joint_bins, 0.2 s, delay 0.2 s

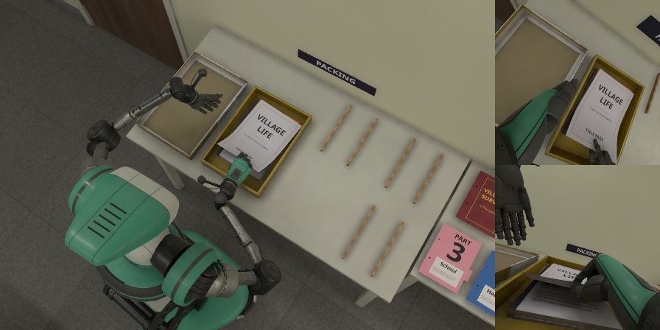R joints 39 31 -75 107 -45 -59 110, 518 29 826, 65 37 -67, 75 -13 65, 0, tips 15 40 125, 17 53 126, 6 45 63, -10 43 56, -22 42 51. L joints 54 46 -37 95 71 -82 101, 575 166 931, 1 -84 -55, -49 -48 72, 30, tips 56 -104 75, 27 -145 95, 5 -154 102, -18 -144 98, -40 -122 85. Torso joints 232. Base. Camera 34 -567 2639, 24 28 -93, 63 -78 -7

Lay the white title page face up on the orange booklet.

128 128 128 128 128 128 128 0 128 128 128 128 128 128 128 128 128 128 128 128 128 128 128 128 127 127 128 127 128 128 80 128 128 128 128 128 128 128 128 128 128 128 128 128 128 128 128 128 128 128
